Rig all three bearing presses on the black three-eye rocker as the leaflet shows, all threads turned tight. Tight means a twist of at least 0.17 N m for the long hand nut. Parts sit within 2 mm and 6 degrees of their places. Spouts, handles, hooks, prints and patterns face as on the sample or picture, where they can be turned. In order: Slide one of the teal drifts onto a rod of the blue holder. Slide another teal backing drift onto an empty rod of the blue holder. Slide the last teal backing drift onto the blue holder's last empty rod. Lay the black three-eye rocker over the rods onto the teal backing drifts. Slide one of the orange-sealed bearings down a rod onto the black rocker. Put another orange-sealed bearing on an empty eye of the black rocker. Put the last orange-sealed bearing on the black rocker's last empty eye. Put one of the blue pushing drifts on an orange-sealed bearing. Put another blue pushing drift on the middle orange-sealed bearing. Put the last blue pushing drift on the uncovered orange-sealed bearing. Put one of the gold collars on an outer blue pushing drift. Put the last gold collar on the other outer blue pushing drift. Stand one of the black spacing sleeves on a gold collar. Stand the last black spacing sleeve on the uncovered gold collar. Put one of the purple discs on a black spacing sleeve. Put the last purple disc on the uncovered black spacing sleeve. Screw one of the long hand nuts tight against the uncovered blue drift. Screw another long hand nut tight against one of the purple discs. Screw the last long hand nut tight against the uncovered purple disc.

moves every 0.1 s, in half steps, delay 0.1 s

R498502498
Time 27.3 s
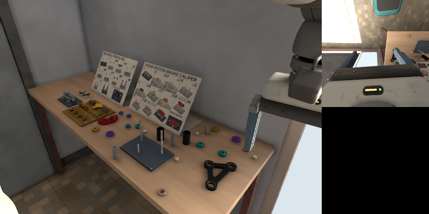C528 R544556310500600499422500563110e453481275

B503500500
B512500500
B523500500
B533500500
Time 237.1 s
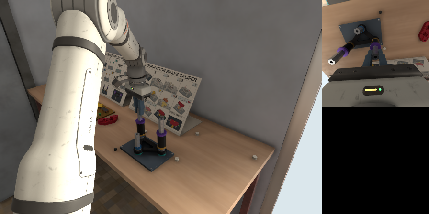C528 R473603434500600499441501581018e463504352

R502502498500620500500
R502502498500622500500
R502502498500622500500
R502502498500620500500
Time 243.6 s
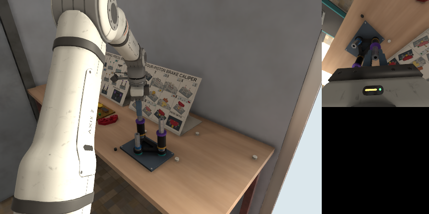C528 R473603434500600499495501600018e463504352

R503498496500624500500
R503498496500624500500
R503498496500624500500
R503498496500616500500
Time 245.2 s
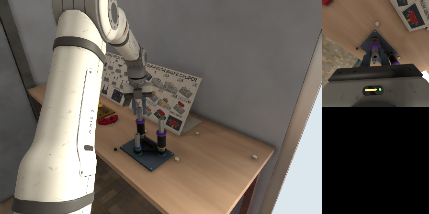C528 R474603434500600499600500510026e463504352

R500500500500382500500
R500498500500376500500
R500498498500376500500
R500500500500376500500
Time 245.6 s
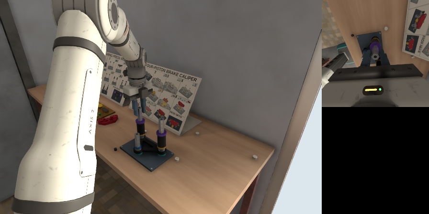C528 R474603434500600499567500574026e463504352

R500500500500376500500
R500500500500376500500
R500500498500376500500
R500500498500378500500
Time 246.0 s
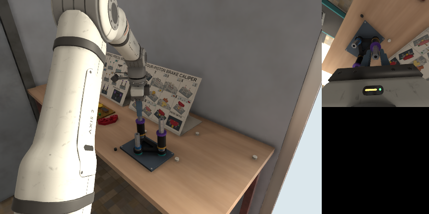C528 R474603434500600500486500599026e463504352

R500500500500378500500
R500498500500376500500
R502498500500376500500
R502500500500376500500
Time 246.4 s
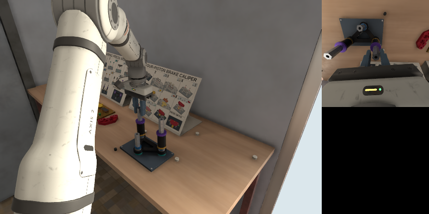C528 R474603434500600499415500553026e463504352

R500500500500376500500
R498500500500376500500
R500498500500376500500
R500500502500376498500
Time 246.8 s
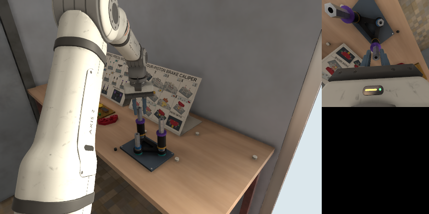C528 R474603434499600499405499469026e463504352

R500500502502376500500
R498500500502376500500
R500498498500378500500
R500500500500376498500
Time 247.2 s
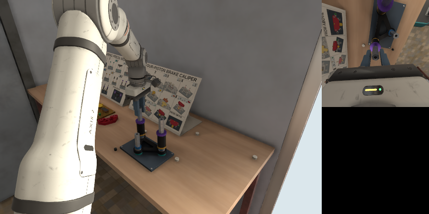C528 R474603434499600500463499407026e463504352

R500500502500376500500
R500500500500384500488
R500498498500426500500
R498500500500470500500
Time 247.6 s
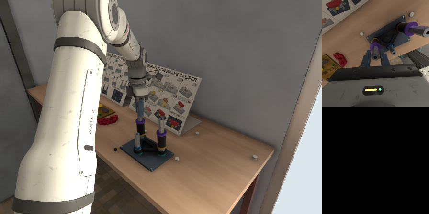C528 R474603434500600499545499411023e463504352

hold
R498498498500508500500
R498498498500548500500
R500498498500594500500
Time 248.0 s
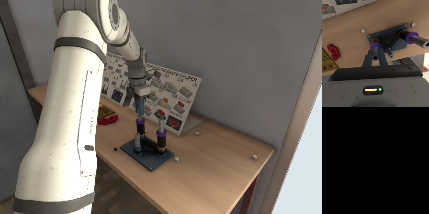C528 R474603434500600499556499417018e463504352

R500498498500620500500
R500498498500624500500
R500498500500624500500
R500498500500624500500
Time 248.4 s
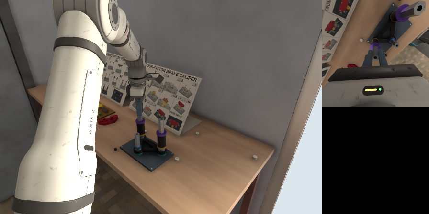C528 R474603434500600499485499401018e463504352

R500498500500624500500
R500498500500624500500
R502498500500624500500
R502498502500624500500
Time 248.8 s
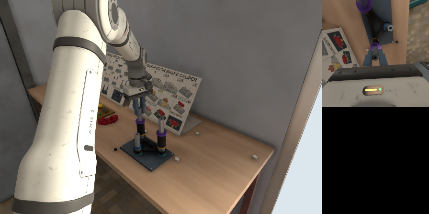C528 R474604434500600499421499439018e463504352

R502498502500624500500
R504498501500624500500
R504498501500624500500
R504498501500624500500
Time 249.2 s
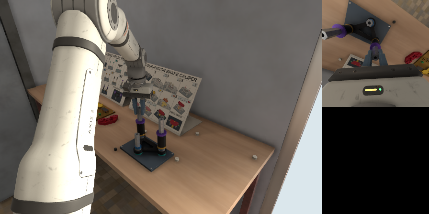C528 R473604434500600499405500532018e463504352

R504498501500624500500
R504498501500624500500
R506498499500624500500
R506498499500624500500
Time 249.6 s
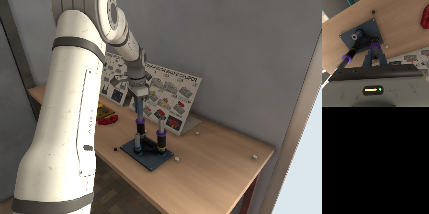C528 R473604434500600499464501593018e463504352

R506498499500624500500
R505498497500624500500
R505498497500624500500
R505498497500624500500
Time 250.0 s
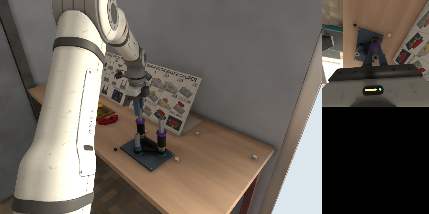C528 R473604434500600499548500588018e463504352

R505498497500624500500
R503498496500616500500
R503496494500576500500
hold
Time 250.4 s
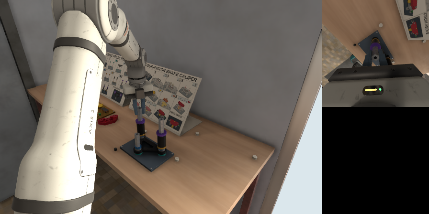C528 R473604435500600499598500521018e463504352

hold
hold
R501496494500500500510
R501496494500500500508
hold
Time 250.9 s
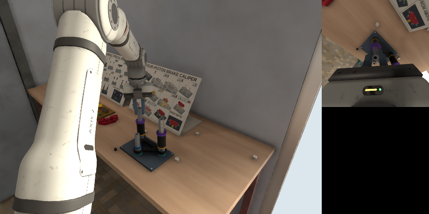C528 R473604435500600500600500508018e463504352

hold
hold
hold
R500500500500474500500
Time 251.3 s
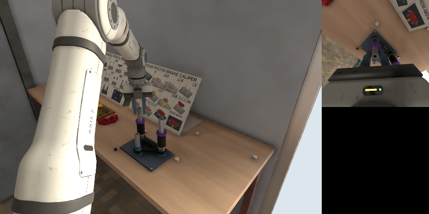C528 R474603434500600500600500508026e463504352

R500500500500428500500
R500500500500392500500
R500500500500378500500
R500500498500376500500
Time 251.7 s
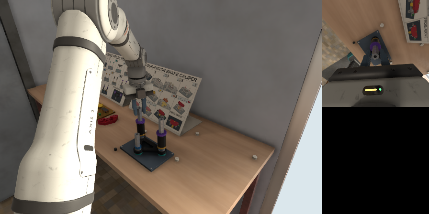C528 R474603434500600499588500548026e463504352

R500500500500376500500
R500500500500376500500
R500500500500376500500
R500500498500376500500
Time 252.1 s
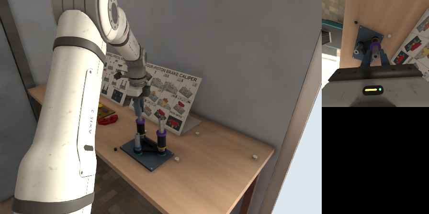C528 R474603434500600499519501598026e463504352

R502498498500376500500
R502498500500376500500
R500500500500376500500
R500500500500376500500
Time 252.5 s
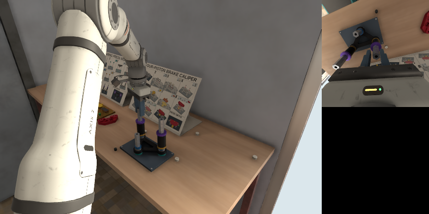C528 R474603434500600499437500578026e463504352

R500500500500376500500
R500498500500376500500
R500500500500376500500
R500498502500376500500
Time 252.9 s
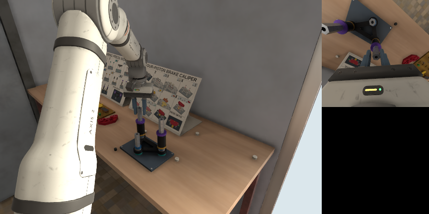C528 R474603434500600499400500501026e463504352

R500500500500378500500
R500500500502378500500
R500500500502376500500
R500498500500376500500
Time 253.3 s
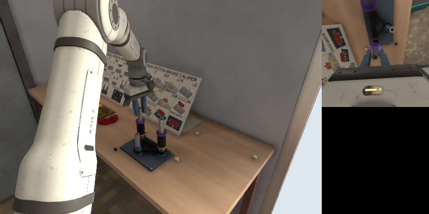C528 R474604434500600499434499425026e463504352

R498500500500376498500
R498500500500376500500
R498498500502376500500
R500498500500402500488
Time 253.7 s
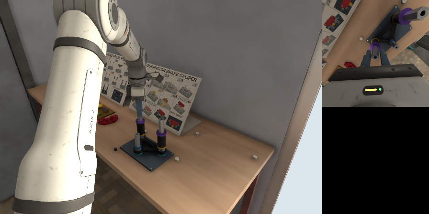C528 R474603434500600499516499401026e463504352

R500500500500450500500
R500500500500486500500
hold
hold
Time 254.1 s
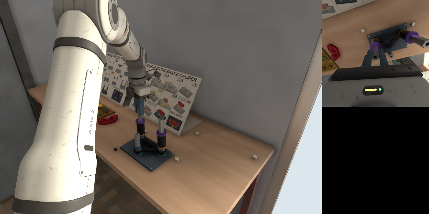C528 R474603434500600499557500418018e463504352

hold
R502500498500526500500
R502500498500570500500
R502500498500606500500
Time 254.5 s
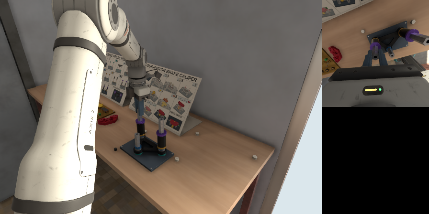C528 R474603434500600499552500415018e463504352

R502500498500620500500
R502500498500622500500
R502500498500622500500
R502498498500622500500
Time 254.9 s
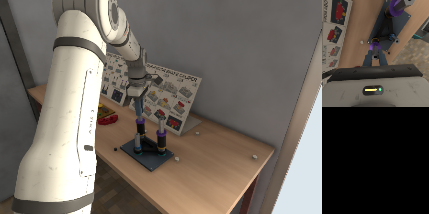C528 R474603434500600499467499406018e463504352

R502498498500622500500
R502498498500624500500
R502498498500624500500
R504498499500622500500
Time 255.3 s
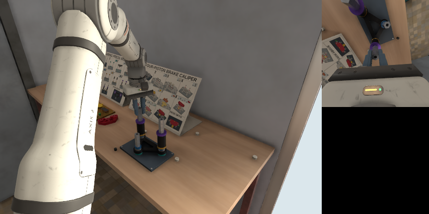C528 R473604434500600500407500463018e463504352

R504498499500622500500
R504498499500622500500
R504498499500622500500
R504498499500622500500
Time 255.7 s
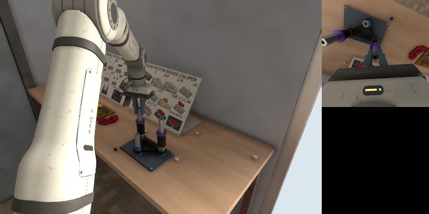C528 R473604434500600500411500545018e463504352

R504498499500624500500
R504498499500624500500
R504498499500624500500
R504498499500622500500
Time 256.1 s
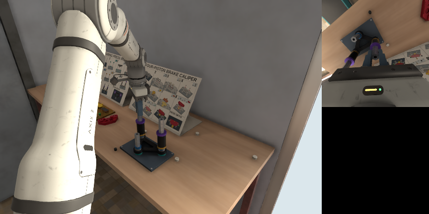C528 R473604434500600499475501597018e463504352

R504498499500622500500
R503498496500622500500
R503498496500624500500
R503498496500598500500
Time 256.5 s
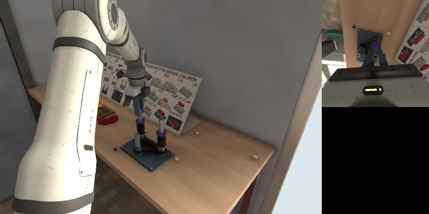C528 R473604434500600499556501583018e463504352

R502498498500556500500
hold
R500498500
hold
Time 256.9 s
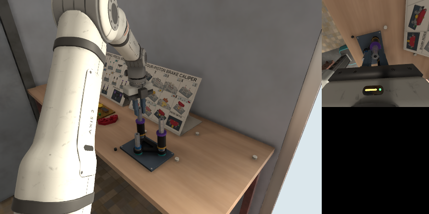C528 R474604434500600499579500561020e463504352

R500498500500504500513
hold
hold
hold
R500490500
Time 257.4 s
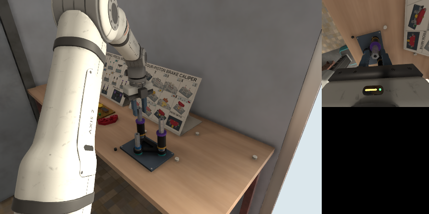C528 R474603434500600499580500560033e463504352

R500470500
R499448496
R498432488
R497432469500500500517
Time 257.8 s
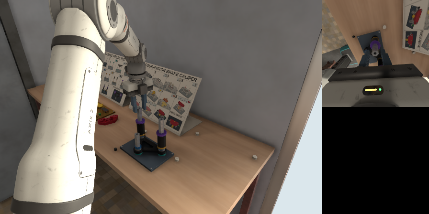C528 R474598434500600499581500559033e463502350

R493442442
R492458430
R492472438
R496484461
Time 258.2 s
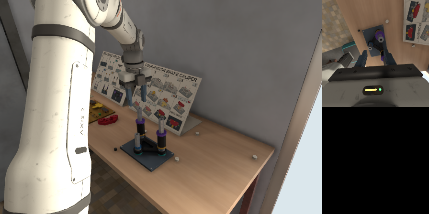C528 R473586424500600500581500559050e462494338

R499494484
hold
hold
hold
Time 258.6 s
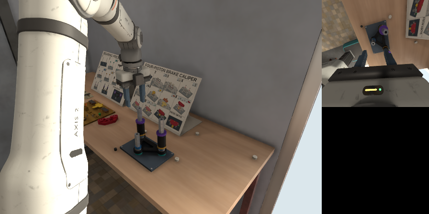C528 R472584419500600499581500559050e461492334

hold
hold
hold
hold
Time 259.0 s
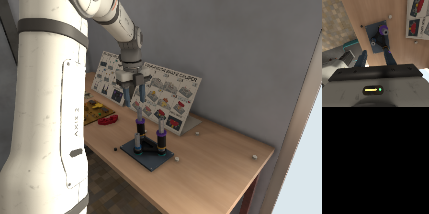C528 R472584419500600499581500559050e461492334

hold
hold
hold
hold
